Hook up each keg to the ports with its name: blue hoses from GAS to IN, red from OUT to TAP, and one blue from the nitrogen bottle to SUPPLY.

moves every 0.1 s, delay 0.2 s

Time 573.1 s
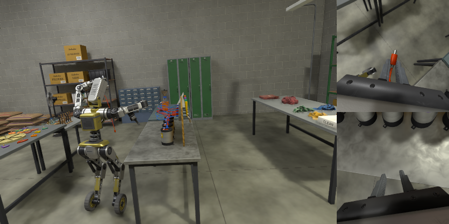C513 R398659807548586515529500404036e425591757 L292565843470587540580500561015e244541798

B508500460
B509499455
B510499450
B510499445
B511500441
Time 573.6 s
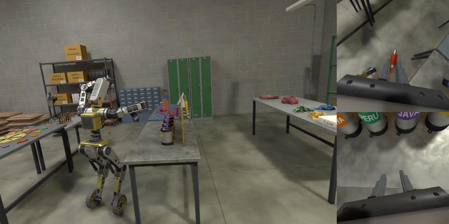C513 R411659793550586506512500401036e429591737 L313565847477587544589500546015e258541812

B512500437
B513499434
L501500500 B513499431
R500500499 B514499427
B515499424
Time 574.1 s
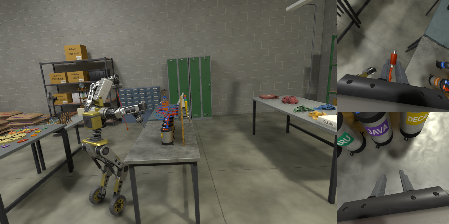C513 R422659773550586495490500400036e428591717 L338565847487587548597500525015e275541823

B515499423
B515499421
B515499419
B516499417
B516499417
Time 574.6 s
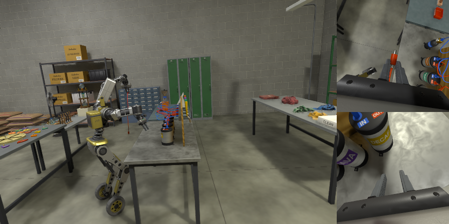C513 R431659739546586479458500409036e416592682 L375565836504587550600500492015e311541835

B516498416
B516498416
B516499416
B516499417
B516499418
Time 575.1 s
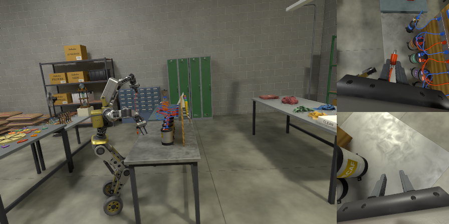C513 R429659708538587467434500425036e401592659 L404565816518587547593500464015e338541835

B516499419
B515499421
B514499423
B514499426
B514499428
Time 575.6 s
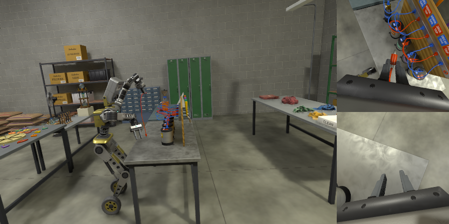C513 R417659677526587457414500449036e375592639 L427565788532587539577500437015e370541825

B514499431
B513499435
B512499439
R500500500 B511500442
B510500446
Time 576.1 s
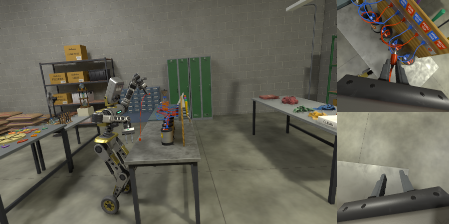C513 R397659652512587451403500476036e344592628 L439565756541587528556500417015e398541806

B509499451
B508499456
R500500500 B507500461
B507500466
L500500501 B506500471
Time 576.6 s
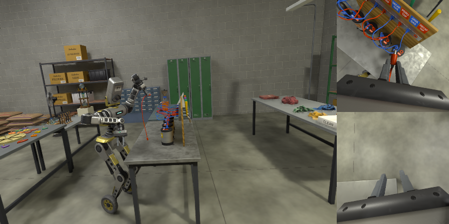C513 R383659641504587450400500493036e328592626 L442565736546587521541500409015e409541794

R501500500 B505500476
B503500481
L500499501 B502500487
L500499501 B501500493
R501500500 L500500501
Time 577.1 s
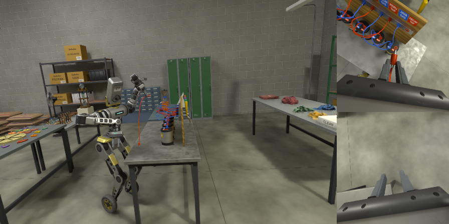C513 R374659636499586450400500503036e316591627 L442565725547587516532500405015e415541784

hold
hold
hold
hold
hold
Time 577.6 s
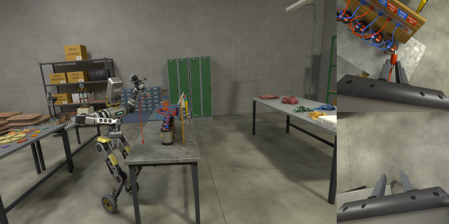C513 R374659636498586450400500503036e316591627 L442565724548587516531500405015e416541784

hold
hold
hold
hold
hold
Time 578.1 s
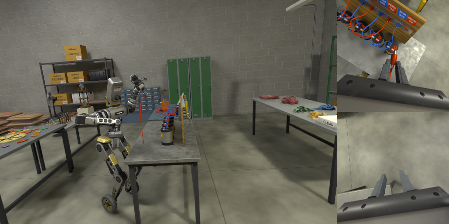C513 R374659636498586450400500503036e316591627 L442565724548587516531500405015e416541784

hold
hold
hold
hold
hold
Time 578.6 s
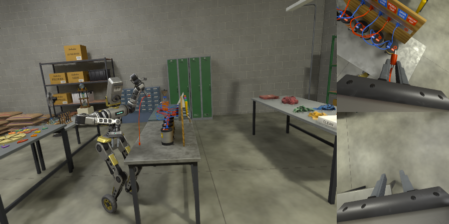C513 R374659636498586450400500503036e316591627 L442565724548587516531500405015e416541784

hold
hold
hold
hold
hold
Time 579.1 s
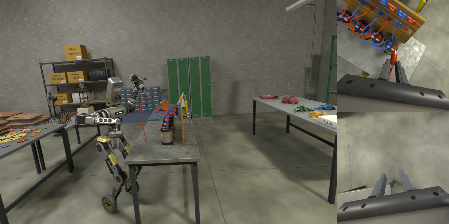C513 R374659636498586450400500503036e316591627 L442565724548587516531500405015e416541784

hold
hold
hold
hold
hold
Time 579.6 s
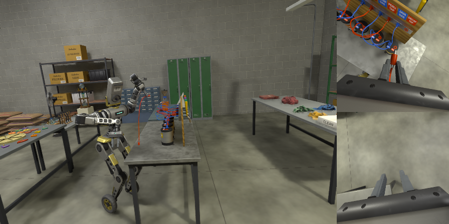C513 R374659636498586450400500503036e316591627 L442565724548587516531500405015e416541784

hold
hold
hold
hold
hold
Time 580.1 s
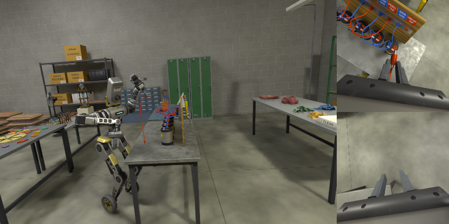C513 R374659636498586450400500503036e316591627 L442565724548587516531500405015e416541784

hold
hold
hold
hold
hold
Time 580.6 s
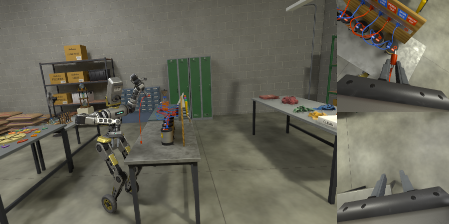C513 R374659636498586450400500503036e316591627 L442565724548587516531500405015e416541784

hold
hold
hold
hold
hold
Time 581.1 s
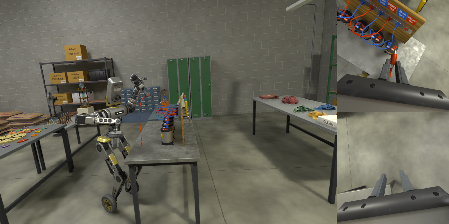C513 R374659636498586450400500503036e316591627 L442565724548587516531500405015e416541784

hold
hold
hold
hold
hold
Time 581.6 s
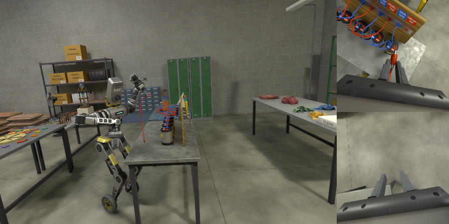C513 R374659636498586450400500503036e316591627 L442565724548587516531500405015e416541784

hold
hold
R501500499 L500506497e497498500
R502500499500499500500 L500512494500499500500e494497499
R503500498500498500500 L501517492498497498500e496499498
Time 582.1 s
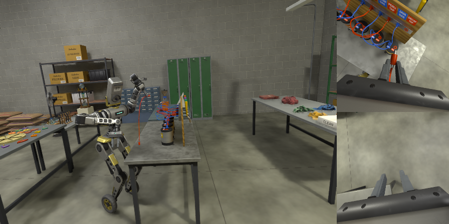C513 R374659636498586450400500503036e316591627 L442566724547587515531500405015e415541784

R504500497500497500500 L502521490497494496500e500501496
R505499497500497500500 L502523490495491494500e500501494
R505500496500497500500 L502523490494489493500
R506500496500497500500 L502522490493487492500
R507499496500496500500 L502523489493486491500
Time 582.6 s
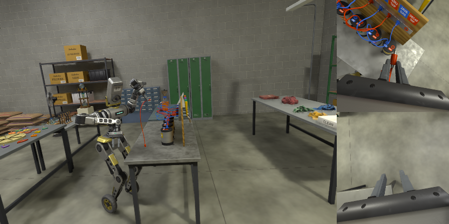C513 R376659634500586450400500499036e316591627 L443576719552584516541492409015e414541782

R508499495500495500500 L503524489493486491500
R508500494500495500500 L502524489493486491500
R509500494500495500500 L502524489492486491500
R509499493500495500500 L502523489492486490500
R510499493500495500500 L502523488493485491500
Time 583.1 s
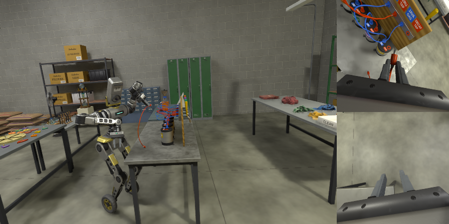C513 R380659632504586450400500491036e316591627 L444589713561576521561472425015e413542775

R509499494500494500500 L501521487493485491500
R509500494500494500500 L501511485492486491500
R508499494500495499500 L500498486492486490500
R508499495500496499500 L499485492493486490500
R507500496500496500500 L498475498493486491500
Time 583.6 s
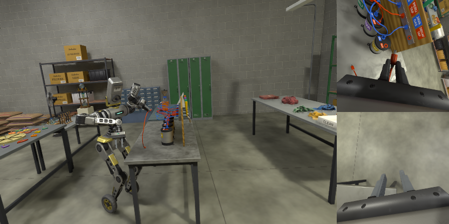C513 R386658628510586451402500480036e317591627 L445599706567568529571451450015e409546762

R506500496500496500500 L498471501492486491500
R506499496500497500500 L499471503493486491500
R505500497500497500500 L499473503494487491500
R505500498 L498475503494487491500
R503500497500498500500 L498478503494489493500
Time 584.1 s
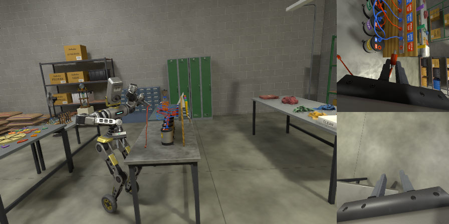C513 R390658626514587452404500473036e317591627 L444584706569560540570432480015e401546755

R503500497500498500500 L499482502495491494500
R502500498 L500486502497493495500
R502500499500499500500 L499490501498495497500
L499495501
hold
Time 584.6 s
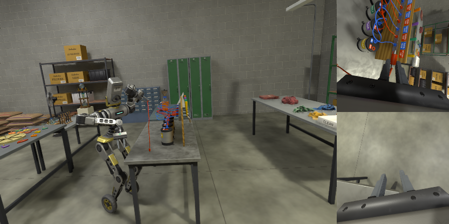C513 R391658625515587452404500470036e318592627 L443575707569556547565424496015e397546753

L500500500500500499500
hold
L500500500
hold
hold
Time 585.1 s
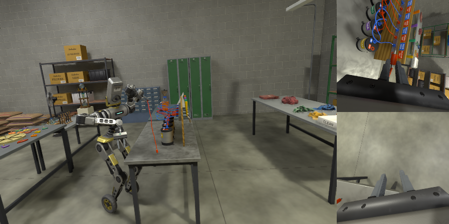C513 R391658625515587452405500470036e318592627 L443574707569555547564423497015e397547752

hold
hold
hold
hold
hold
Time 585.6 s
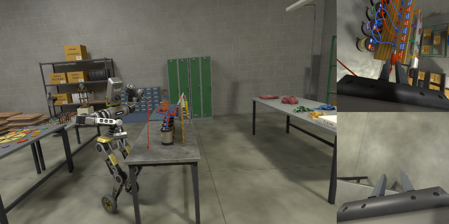C513 R391658625515587452405500470036e318592627 L443574707569555547564423497015e397547753

hold
hold
hold
hold
hold
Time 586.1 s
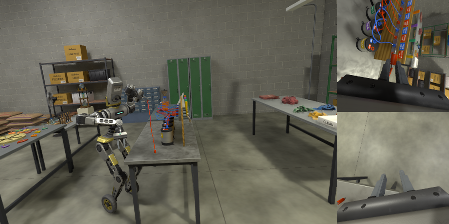C513 R391658625515587452405500470036e318592627 L443574707569555547564423497015e397547753

hold
hold
hold
hold
hold
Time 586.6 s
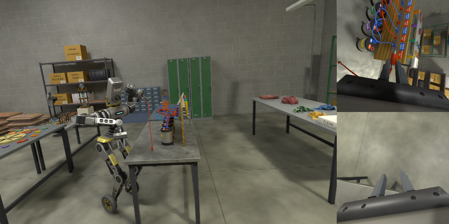C513 R391658625515587452405500470036e318592627 L443574707569555547564423497015e397547753

hold
hold
hold
R501499502 L500501506500500502500
R502499504 L500503512500499505500
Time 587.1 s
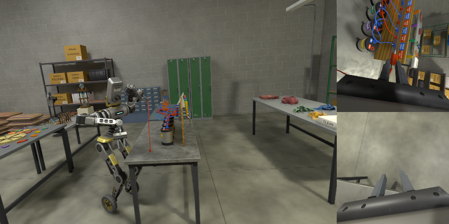C513 R391658625515587452405500470036e318592627 L443574707569555547564423497015e397547753

R504500506 L501505520499498507500
R505501508 L501507526499498509500
R507500511e513494501 L500509533499498511500
R508500514e515494501 L500510540500497513500
R510500516e519495502 L500512545500497515500
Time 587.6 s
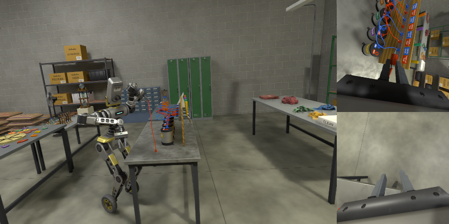C513 R394658628515587452405500470036e322590627 L443577719559565548574433500015e402541764

R511500518e519494502 L500513548500497517500
R513499521 L500512550500496518500
R514500524 L499512550500496517500e517501546
R516500526 L499515549499497517500e515504546
R517500527 L498517548500497517500e516508545
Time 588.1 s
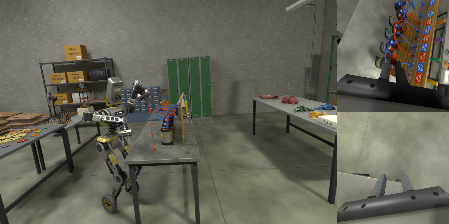C513 R399658638515587452405500470036e331588628 L443584743536579550590457505015e411539784

R517500528 L496521546500496517500e516513542
R518500528 L494526543500496517500e521520542
R517500528 L492531539500497516500e524526539
R518500528 L490536535500497515500e521527535
R517500528 L489539529500498510500e520530531
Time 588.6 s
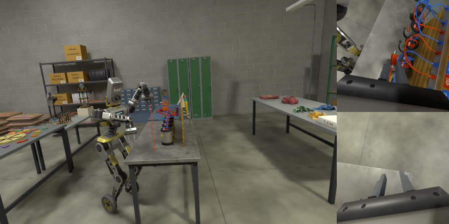C513 R408658654515586452405500470036e348585634 L440596768506586550599487511015e420545809

R517500528 L489542525500499504500e516529527
R517501528 L489544522e515529523
R518500528 L489545519e514530520
R518500528 L489546518
R517500528 L489546519
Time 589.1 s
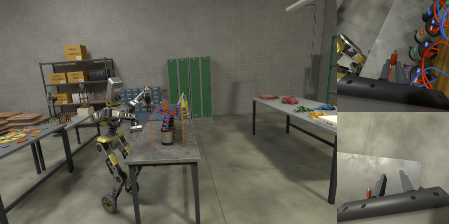C513 R418658669515587452405500470036e364585643 L433619783494586550599500513015e430561826

R516500528 L489545519e509533517
R517500527 L491545519e509538518
R516500525 L495545521e505542520
R514500523 L500544522e500547523
R512500520 L508539523e492547527
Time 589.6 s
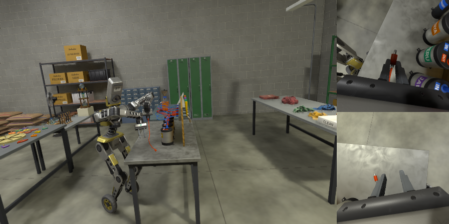C513 R427658686515587452405500470036e379587658 L428647795493586550599500513015e436584838

R511500518 L515533522e487540524
R509500515 L519524519e486529520
R508500512 L520516516
R507500509 L518510512
R505500508 L514506508
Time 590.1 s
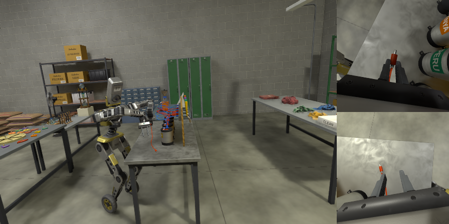C513 R433658696515587452405500470036e385588666 L435664807493586550599500514015e429603850

L508502504
L502500501
hold
hold
L500505499
L500511498
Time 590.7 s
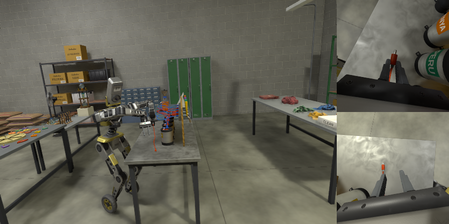C513 R434658698515587452405500470036e386589668 L439665809494586550599500513015e428604851

L500518498499500500500
L500523497
L501529496498500500500e508505493
Re500500500 L501533495e509508491
L501533496e508508490
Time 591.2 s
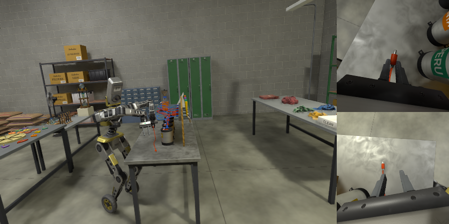C513 R434658698515587452405500470036e386589668 L439673808494587549599500513015e430604849

L500531497e509507490
L500526497499500500500
L500521498
L500515499
L500510499e500508499
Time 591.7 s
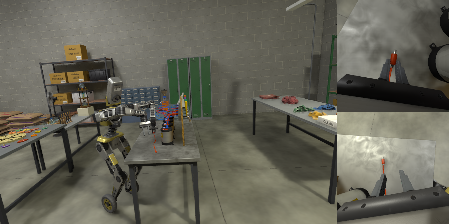C513 R434658698515587452405500470036e386589668 L439691806493588548599500513015e436609842

L500505500e499506501
hold
hold
hold
hold
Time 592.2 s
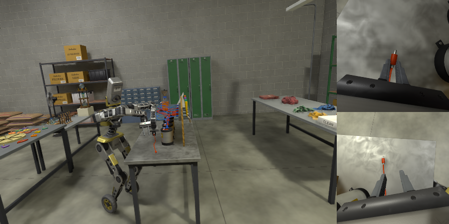C513 R434658698515587452405500470036e386589668 L439695806493588548599500513015e437610842

hold
L500500500500500500521
hold
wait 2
R502502498 L500497500
R506504494500501500500 L500493500
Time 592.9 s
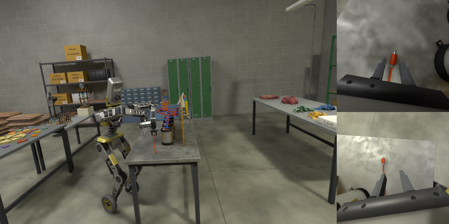C513 R434658698515587452405500470036e386589668 L439695806493588548599500513036e437610842

R511507490500502500500 L500487500500501500500
R515510486500503500500 L501481500500502500500
R519514481500504500500 L500476501500504500500
R524519477500505500500 L500470502501507500500
R525524475500505500500 L500470504502510500500
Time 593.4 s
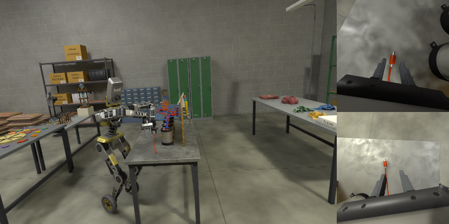C513 R441663692513587452403500474036e387593668 L439686806495588548599500510036e434609845

R524527476500505500500 L499474507502510500500
R520528480500505499500 L499488508501509500500
R515528487500503499500 L500508505501506500500
R509525492 L500518502501504500500
R504519497500501500500 L500516500
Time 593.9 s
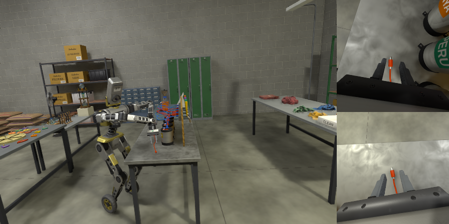C513 R452675681508587451401500483036e390603672 L439677809503587549600500494036e429607850

R501511499 L500510500
R500505500 L500505500
hold
hold
hold
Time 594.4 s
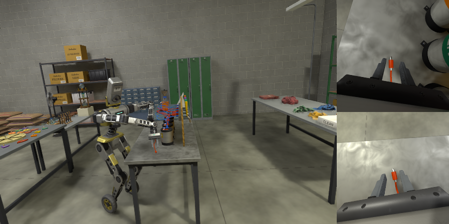C513 R454683679507587451401500484036e391609675 L439683809504587550600500492036e431609848

R500507500 L500502500500497500500
R500514500 L500505500500494500500
R500519501 L500508500500492500500
R500519501500500499500 L500509500500491500500
R500517500 L500510500500491501500
R500514499 L500510499500491500500
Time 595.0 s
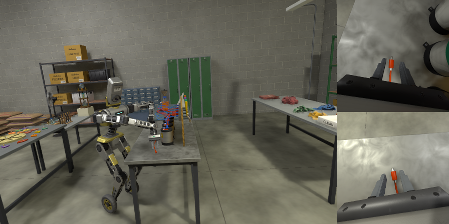C513 R454688679508587451401500484036e391612676 L439685809500587550600500500036e431609847

R500510500 L499510500500492500500
R500507501 L499511500500494500500
L500512500e505500495
R500501500 L500512500e505499495
L500509500
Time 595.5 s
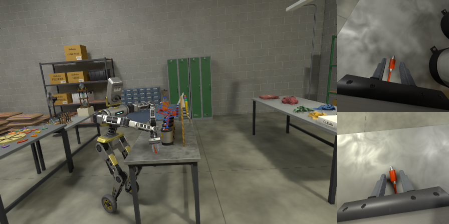C513 R454695680508587451401501484036e391617678 L439691809492586550599500515036e434610845

L500507500
hold
hold
R500500500500500500464 L500500499500500500464
hold
